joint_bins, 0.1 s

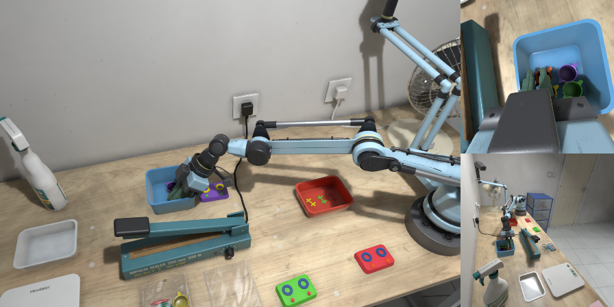R joints 28 81 102 23 58 -31, 657 -268 29, 63 4 -78, -4 -100 -9, 13. Camera 669 308 766, -20 -68 -71, -96 28 1

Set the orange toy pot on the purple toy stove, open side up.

128 127 129 127 128 129 36
